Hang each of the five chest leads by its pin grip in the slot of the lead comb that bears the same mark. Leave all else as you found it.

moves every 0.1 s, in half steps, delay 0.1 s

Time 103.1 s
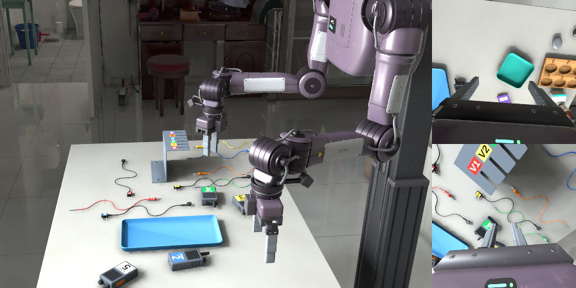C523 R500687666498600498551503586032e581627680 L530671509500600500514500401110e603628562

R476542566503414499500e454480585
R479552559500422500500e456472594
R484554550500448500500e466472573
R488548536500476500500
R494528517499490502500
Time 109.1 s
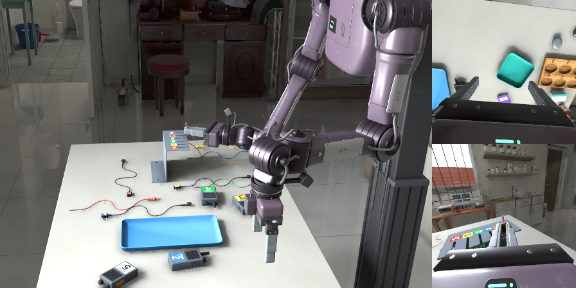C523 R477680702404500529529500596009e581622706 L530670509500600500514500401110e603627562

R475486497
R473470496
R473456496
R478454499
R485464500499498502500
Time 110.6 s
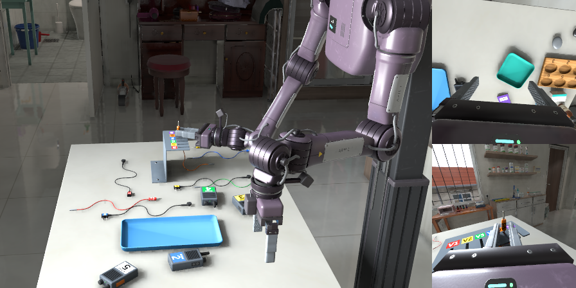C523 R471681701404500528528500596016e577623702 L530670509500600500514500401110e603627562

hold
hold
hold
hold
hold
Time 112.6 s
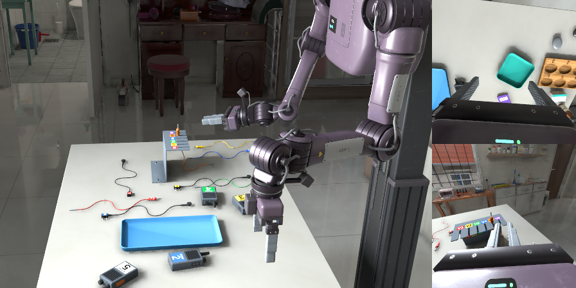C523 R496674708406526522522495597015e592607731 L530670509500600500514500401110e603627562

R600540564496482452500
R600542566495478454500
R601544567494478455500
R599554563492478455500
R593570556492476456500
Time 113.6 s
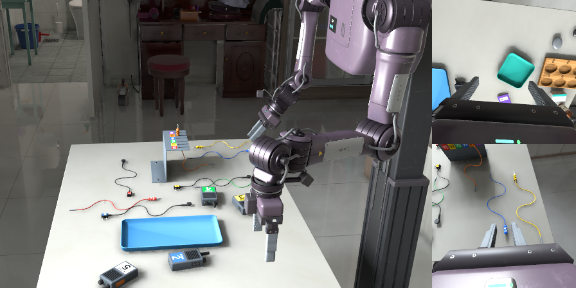C523 R538701734439579492488501599032e589573751 L530670509500600500514500401110e602627562

hold
hold
hold
R500532500502498501494
R500562500
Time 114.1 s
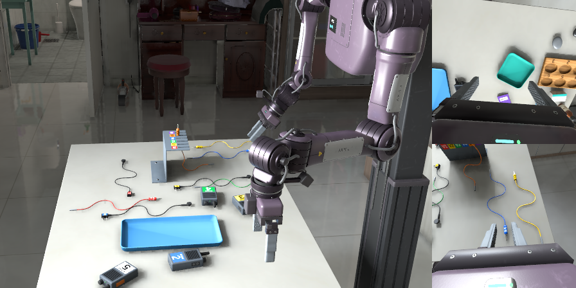C523 R538702734439579492487500599032e589573751 L530670509500600500514500401110e602627562

R501556498
R500534500
R503516499
hold
hold
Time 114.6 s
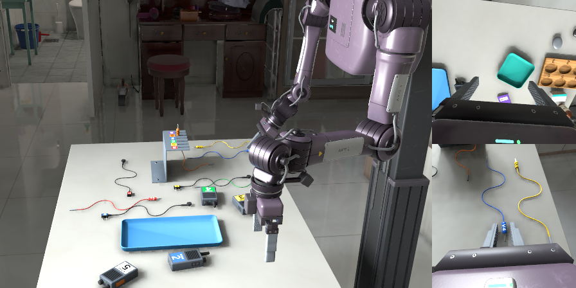C523 R538713734439579492487500599026e593585747 L530670509500600500514500401110e602627562

R503498499500500500474
hold
hold
hold
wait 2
R501470498
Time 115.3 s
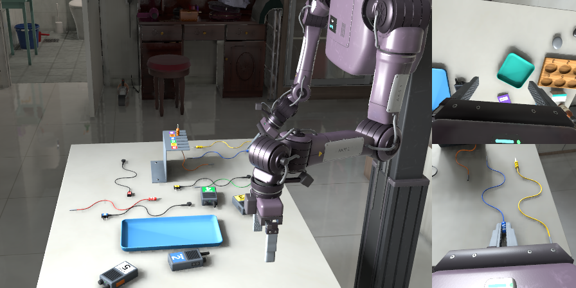C523 R538713734439579492487500599009e593585747 L530670509500600500514500401110e602627562

R501438498498500499500
R500408496492508498500
R501390489483520499500
R498382481471538502500
R494384471458552500500
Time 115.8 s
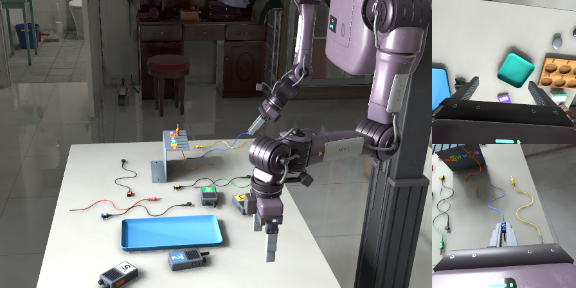C523 R537691733439578491498509600009e587566753 L530670509500600500514500401110e602627562

R487388457449562501500
R476396447443566500500
R462426439438570500500
R448458432436572499500
R435494435434570500500
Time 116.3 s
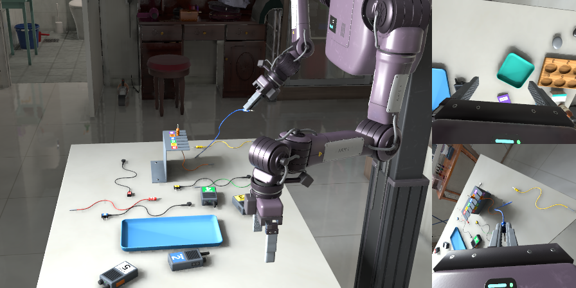C523 R530666719434574491552555565009e574544752 L530670509500600500514500401110e603627562

R430522441432568499500
R426532450433568498500
R424530454431568497500
R421526457431566497500
R422522459431566497500
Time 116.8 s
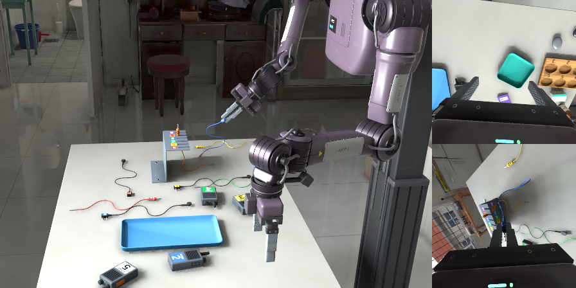C523 R509673705428569490569569478009e582562753 L530670509500600500514500401110e603627562

R425518463428564498500
R427514468428564498500
R438510478427562497500e502566472
R450506484429558496500
R463504490444546498500
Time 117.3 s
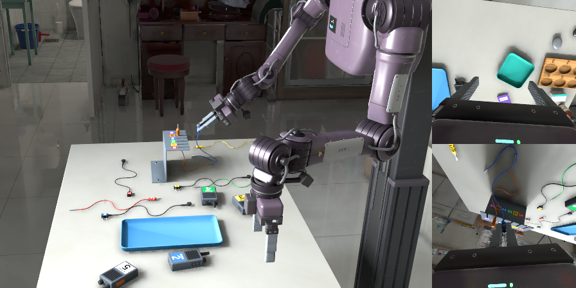C523 R489678697424564489533525409009e586585747 L530670509500600500514500401110e603627562

R477502494461532499500
R492500498478518499500
R500500500
hold
hold
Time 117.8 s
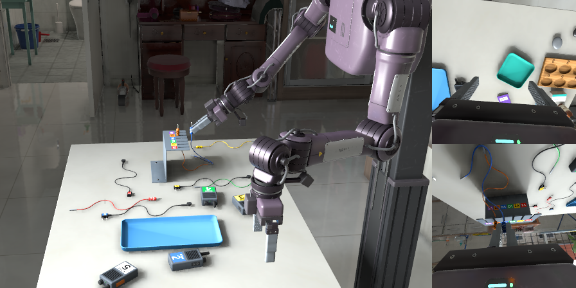C523 R484679696422562490513500401009e587592743 L530670509500600500514500401110e603627562

hold
hold
hold
hold
hold
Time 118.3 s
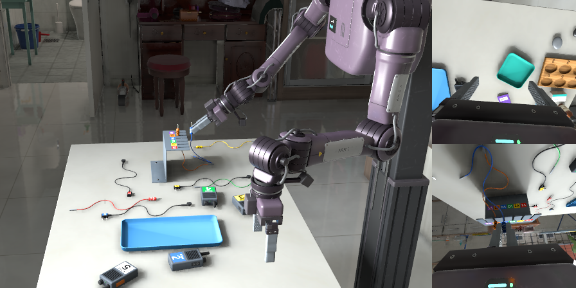C523 R484679696422562490513500401009e587592743 L530670509500600500514500401110e603627562

hold
hold
hold
hold
hold
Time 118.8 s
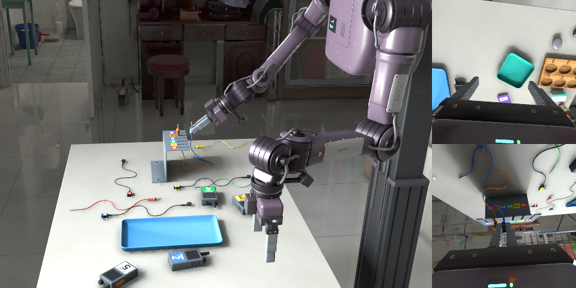C523 R484678696422562490513500401009e587592743 L530670509500600500514500401110e603627562

hold
hold
hold
hold
hold
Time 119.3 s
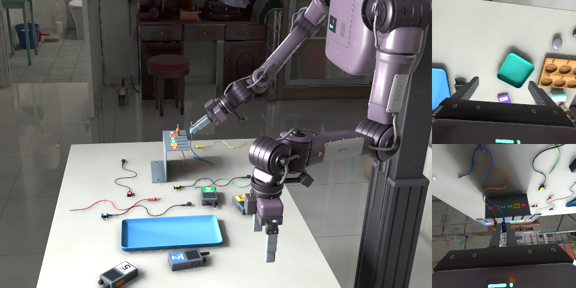C523 R484678696422562490513500401009e587592743 L530670509500600500514500401110e603627562

hold
hold
R496504498499500502500
R489510499
R487508499
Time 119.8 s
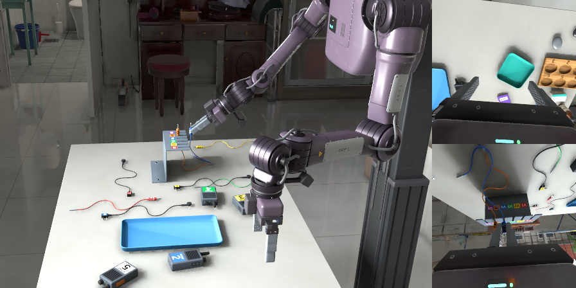C523 R483679695422561489513500401009e587593743 L530670509500600500514500401110e603627562

R487504499
R484502497
R482500496
R478492494
R475484497
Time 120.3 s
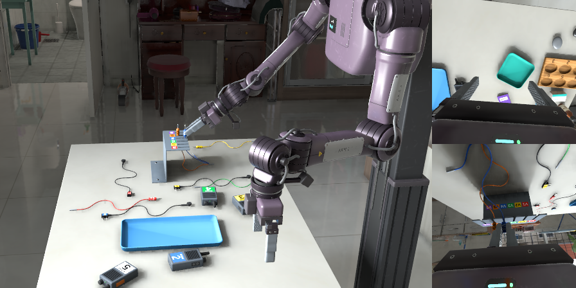C523 R478681695422561489513500401009e585596740 L530670509500600500514500401110e603627562

R473468496
R474456495
R479454497
R486462498
R498494499
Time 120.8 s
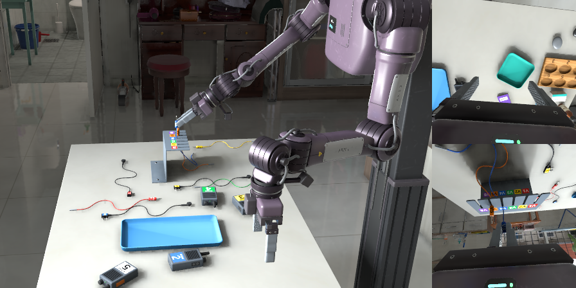C523 R471671694422561490513500401009e582594741 L530670509500600500514500401110e603627562

R511526501
R517544501
R517548501
R511536501
R505520498500500500510
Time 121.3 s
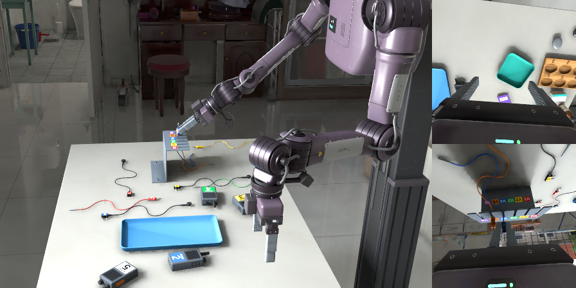C523 R473680694422561489513500401009e583598738 L530670509500600500514500401110e603627562

R501508498500500500506
hold
R503498499
hold
hold
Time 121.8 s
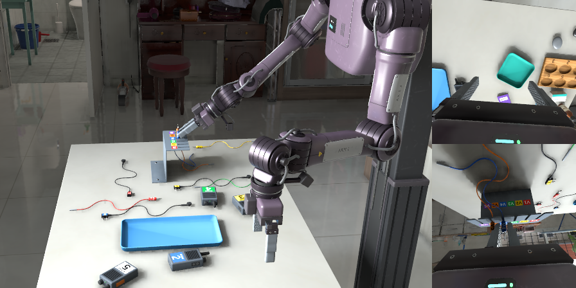C523 R473682694422561489513500401015e583600737 L530670509500600500514500401110e603627562

hold
hold
hold
hold
hold
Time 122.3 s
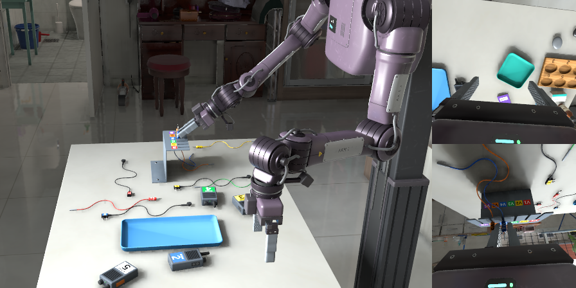C523 R473682694422561489513500401015e583599737 L530670509500600500514500401110e603627562

hold
hold
hold
hold
hold
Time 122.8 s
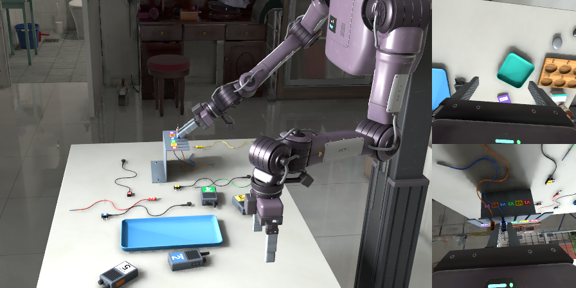C523 R473682694422561489513500401015e583599737 L530670509500600500514500401110e603627562

hold
R509492500
R517486501e500484513
R522478504
R524468505
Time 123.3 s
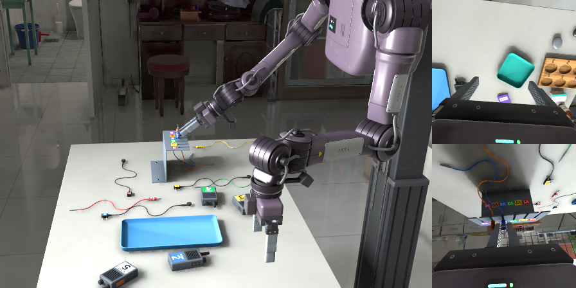C523 R475680694422561489513500401015e583598739 L530670509500600500514500401110e603627562

R526456501
R527446499
R554448492501500494500
R584460486501500487517
R600494478502502486500
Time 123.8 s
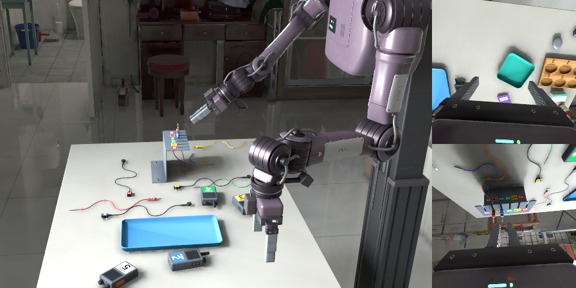C523 R486668694424564490513500401015e586585747 L530670509500600500514500401110e603627562

R605526474503502484500
R606542472503500484500
R605544474501500483500
R605546474501502483500
R603546473503502484500
